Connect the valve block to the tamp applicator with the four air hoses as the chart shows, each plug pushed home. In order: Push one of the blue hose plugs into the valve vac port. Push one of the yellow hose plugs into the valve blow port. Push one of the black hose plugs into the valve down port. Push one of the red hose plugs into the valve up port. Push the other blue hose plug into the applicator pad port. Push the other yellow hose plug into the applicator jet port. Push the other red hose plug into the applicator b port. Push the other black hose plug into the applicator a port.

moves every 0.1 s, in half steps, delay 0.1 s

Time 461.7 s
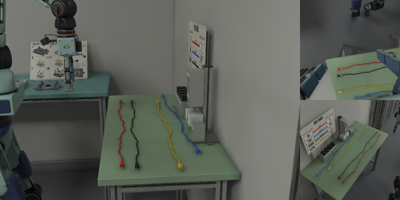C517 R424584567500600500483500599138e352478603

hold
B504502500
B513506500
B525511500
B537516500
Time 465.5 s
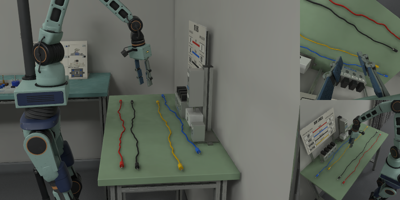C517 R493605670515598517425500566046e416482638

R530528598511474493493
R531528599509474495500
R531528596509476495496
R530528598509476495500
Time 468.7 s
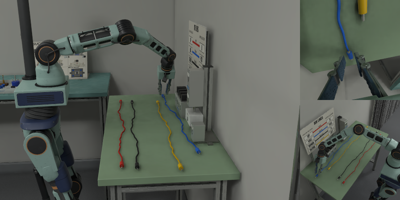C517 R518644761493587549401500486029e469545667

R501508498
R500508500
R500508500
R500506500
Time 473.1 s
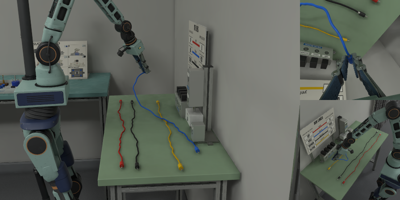C517 R491603723539586533436500576014e415482660

R520554449499536502500
R532566456497536500500
R543576462498538499500
R549578467498538499500
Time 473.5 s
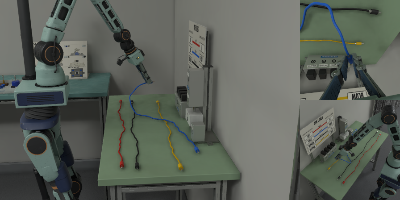C517 R495616712545587521459499591014e416484671

R554578471498536499500
R558576475498534499500
R561564482498528499500
R561550490498520499500
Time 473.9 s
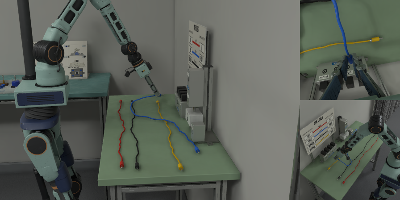C517 R507633706549587508485500599014e425496689

R552534498500514500500
R542522502501508498500
R523510503
R507502501500500500500
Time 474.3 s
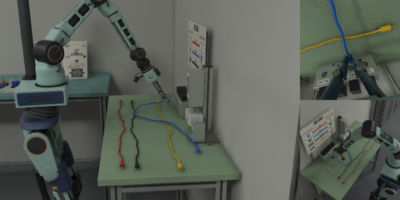C517 R518639705550586503494500600014e432506696

R500500500
hold
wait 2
R508502493
R517504488
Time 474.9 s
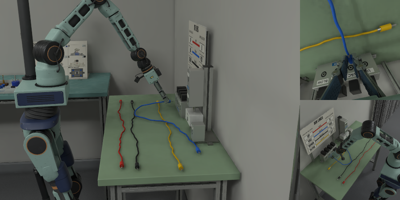C517 R518639705550587503494500600014e433506696

R519502489
R517500491
R515500497501500498500
R516500500
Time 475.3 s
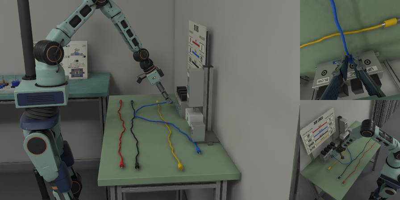C517 R522640703550587503494500600014e436507693

R516500502
R514498501
hold
R507498501500500497500
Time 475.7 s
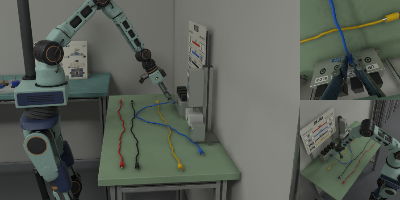C517 R524640703550587503494500600014e438508692

hold
hold
R512498502
R519498502
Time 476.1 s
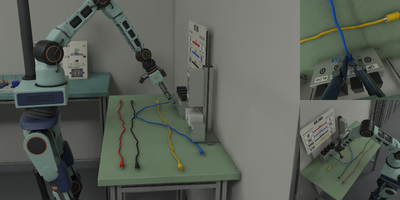C517 R524640703550586503494500600014e438508693

R524496501
R523496500501500496500
R530494501
R534494502
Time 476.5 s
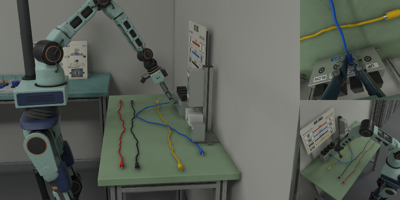C517 R526640703549587503494500600014e439509692

hold
hold
hold
R517496501
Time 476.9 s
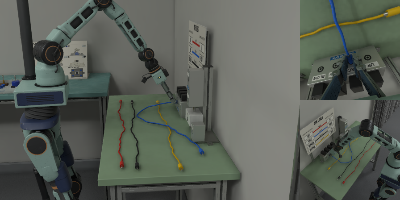C517 R527640704549587503494500600014e440510692

R510498500
R503500500502500497500
R497500500500500500500
R496500499
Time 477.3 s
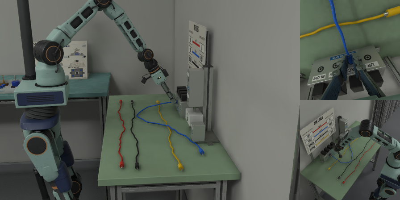C517 R527640704550586503494500600014e440509692

hold
hold
R500500500
hold
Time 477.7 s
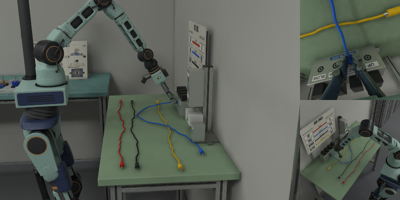C517 R527640704550586503494500600014e439509692

hold
hold
R497500500500500500513
hold
hold
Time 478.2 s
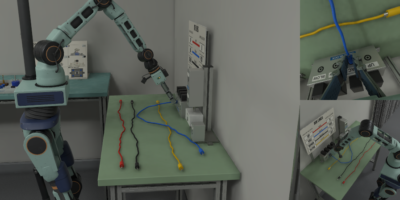C517 R527640704550586503494500600018e439509693

hold
R497494500
R486480499500496500500
R473464499500488500500
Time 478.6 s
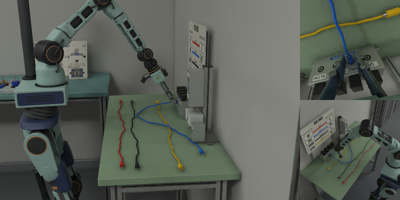C517 R526639704550586503493500600027e439509693

R462448500500480500500
R459446506500472500500
R467462512499466502500
R479480517500464503500
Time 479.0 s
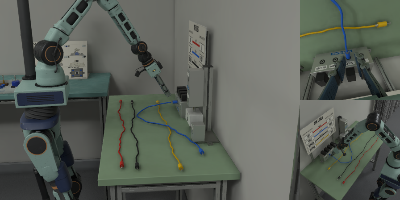C517 R518628705550586512476500597027e433499684

R485488519500462503500
R486490517500462500500
R487490520500462500500
R487494520502462501500
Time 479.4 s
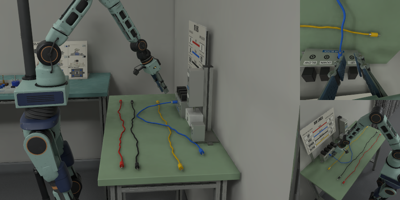C517 R515625708544586524451501587027e436495668

R488496518502462501500
R489498520502462501500
R491500521502462501500
R489504520502464501500
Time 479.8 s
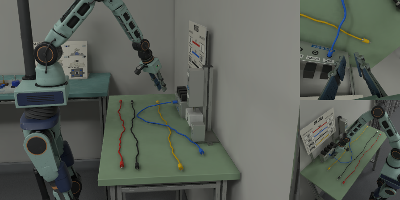C517 R512624713535587536428501569027e442497652

R489508520500462500500
R492510519500462500500
R495514519502462501500
R495516519502464501500
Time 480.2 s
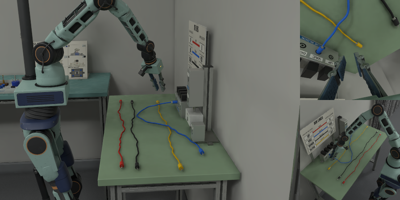C517 R510626717524587544412501547027e449505639

R494518521502464501500
R494518521500464500500
R494520521500462500500
R494526523500462500500
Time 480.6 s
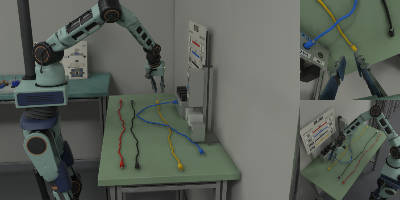C517 R509629722511587549402501521027e457517630

R495538529502464501500
R495546532502470501500
R496544528500480500500
R497534520498486499500
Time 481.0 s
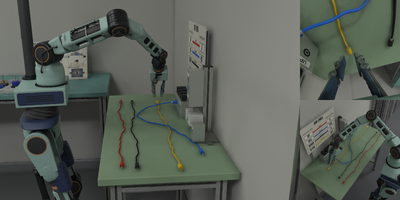C517 R508638728498586550400500496027e465532630

R500516510
hold
hold
hold
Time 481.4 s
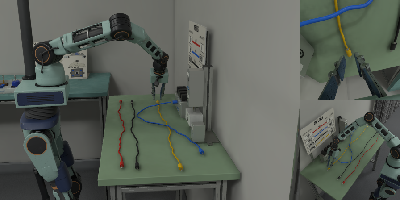C517 R508641730496587550400500492027e467536632

hold
hold
hold
R501498498
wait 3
R502516504502500501500
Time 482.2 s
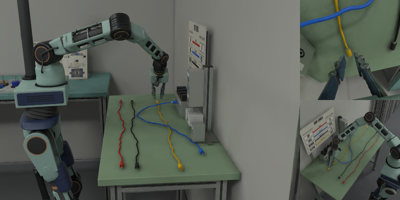C517 R508640729496587550400500492027e467536632

R502530507
R501534506
R499526504500502500500
R500522500
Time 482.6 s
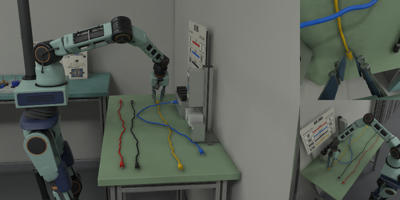C517 R509645730496586550400500492027e468540633

R500518500
R500510500
R500510500500500500490
R500510500500500500490
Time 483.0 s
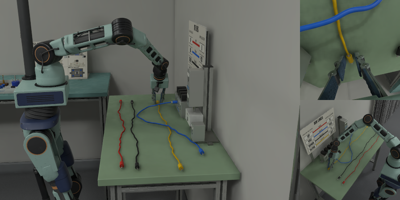C517 R509648731496586550400500493027e469541634

R500510500500500500490
R501508498499500502491
R501508498499500502492
R501508498498500499492
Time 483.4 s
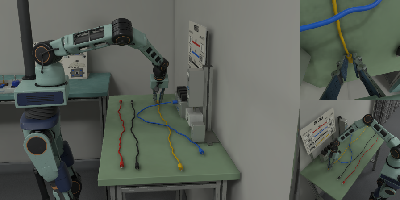C517 R508648731496586551400500493016e469542633

R501508498498500499492
hold
hold
hold
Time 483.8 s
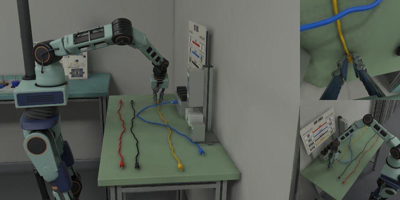C517 R509648731496586551400500492014e469542634

R500490497500504500500
R500470497500510500500
R498438493500516500500e479442491
R494418485499524502500e467420487
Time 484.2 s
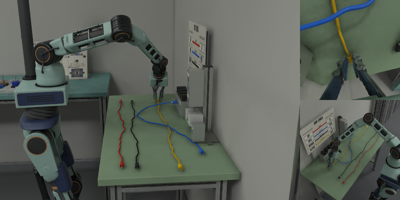C517 R509644730499586551400500498014e468538633

R490410477499530502500e454404487
R488412473500534500500
R488414470500534500500
R488414467500536503500
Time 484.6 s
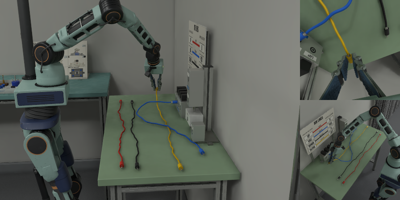C517 R506625725511586549402500521014e458518631

R483422464500536503500
R481430459500536500500
R476442453500534500500
R472454445499534502500
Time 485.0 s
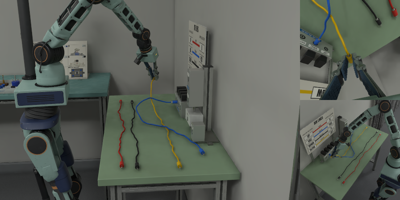C517 R503608717524586545412500547014e441498632

R468470434499536502500
R466484430499536502500
R472502429499534502500
R481518434499534502500
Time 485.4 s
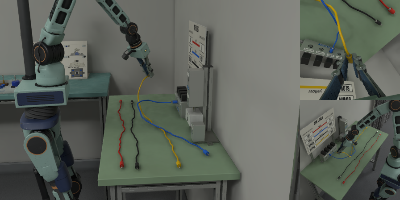C517 R496602702535586537427500569014e422485634

R496534441500536500500
R507544449500536500500
R515548461499532502500
R522548469499530502500
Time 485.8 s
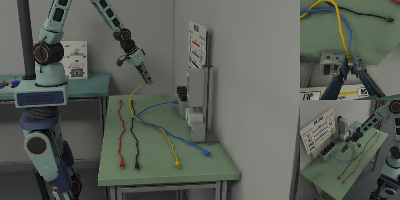C517 R495611690542586527448499585014e417482642

R531554474498530499500
R538564474498532499500
R547570473497534500500
R551574474497534500500
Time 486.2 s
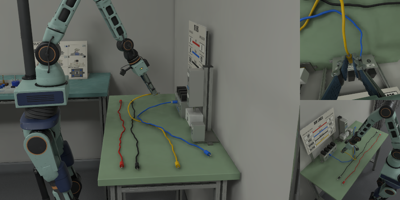C517 R502624684547587517469498595014e426486657

R556566481498530499500
R560554489498524499500
R557540496498518499500
R547528502498512499500
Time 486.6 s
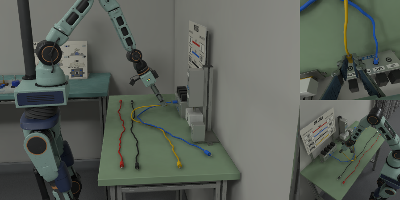C517 R515637680549587506489499599014e438497671

R532516502
R514506501500502500500
R503502500
hold
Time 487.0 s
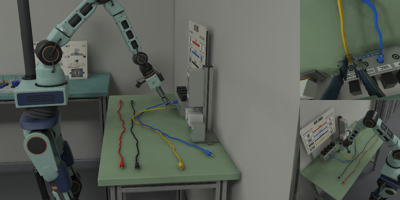C517 R520640680550587504494499600014e443502675

hold
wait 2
R508498493
R516498487498500499500
R519498489
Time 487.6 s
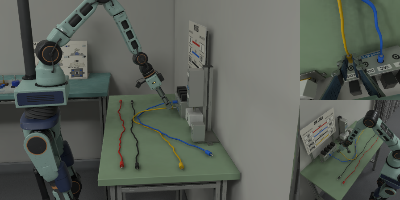C517 R521640680550587504494499600014e443502674

R518498494
R515498497
R516498500
R514500501
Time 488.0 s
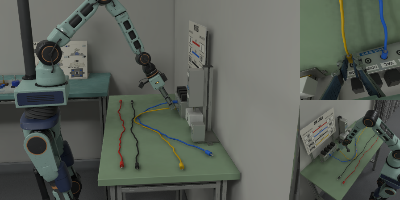C517 R525639678550587503494500600014e445503673

R513500503
hold
hold
hold
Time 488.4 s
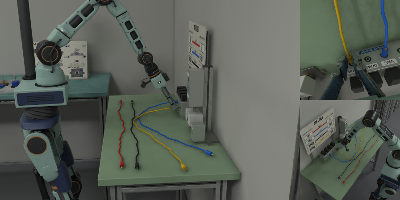C517 R527639679550587503494500600014e445504673

hold
hold
R513498500500500497500
R520498501
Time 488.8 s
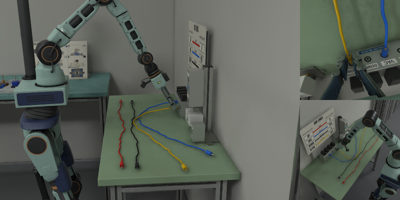C517 R527639679550587503494500600014e445504673

R524496501
R523496500501500496500
R527494501
R532494502
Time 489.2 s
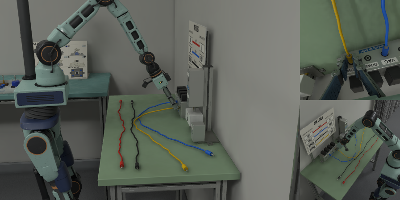C517 R529640679549587503494500600014e446505672

R532492502501500493500
hold
hold
hold
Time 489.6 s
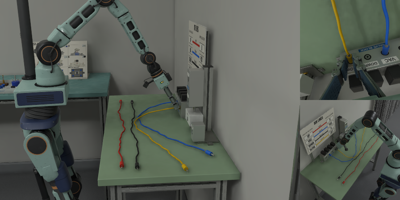C517 R530640679549587503493500600014e447506672

R517494501
R510496500501500496500
R503498500
R497498500501500498500
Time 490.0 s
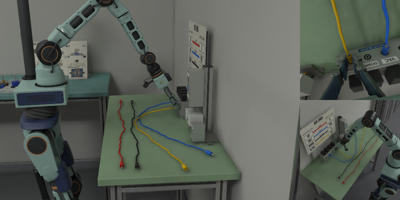C517 R530640679550587503493500600014e447505672

R496500499
hold
hold
R496500499499500502513
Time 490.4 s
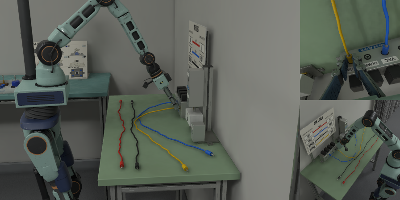C517 R530640679550586503493500600014e447505672

hold
hold
hold
R494492501500498500500
